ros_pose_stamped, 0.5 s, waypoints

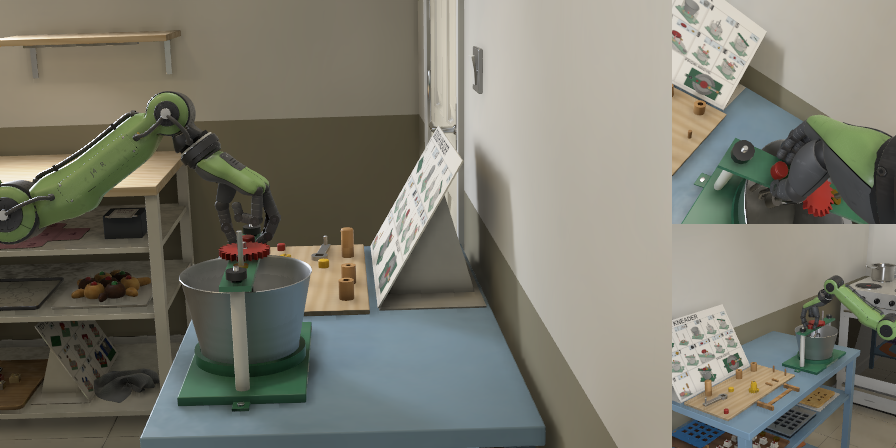R 691 -270 188, 0 -1 -100, 95 -30 0, 31, tips 15 24 125, 23 70 126, 7 70 125, -10 40 65. Base. Camera 630 -1765 571, 13 96 -24, 99 -14 -3
pose: {position: {x: 0.6911, y: -0.2702, z: 0.1883}, orientation: {x: 0.806, y: 0.591, z: -0.002, w: 0.002}}
gripper: {position: 0.0312}
thumb: {thumb_x: 0.0152, thumb_y: 0.0237, thumb_z: 0.1246}
index: {index_x: 0.0234, index_y: 0.0703, index_z: 0.1260}
middle: {middle_x: 0.0067, middle_y: 0.0696, middle_z: 0.1253}
ring: {ring_x: -0.0099, ring_y: 0.0404, ring_z: 0.0651}
base: {forward: 0.0000, left: 0.0000, turn_left: 0.000}

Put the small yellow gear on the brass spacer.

pose: {position: {x: 0.6909, y: -0.2696, z: 0.2317}, orientation: {x: 0.806, y: 0.592, z: -0.002, w: 0.002}}
gripper: {position: 0.0314}
thumb: {thumb_x: 0.0152, thumb_y: 0.0233, thumb_z: 0.1245}
index: {index_x: 0.0238, index_y: 0.0711, index_z: 0.1259}
middle: {middle_x: 0.0067, middle_y: 0.0691, middle_z: 0.1252}
ring: {ring_x: -0.0099, ring_y: 0.0407, ring_z: 0.0658}
base: {forward: 0.0001, left: 0.0000, turn_left: 0.000}
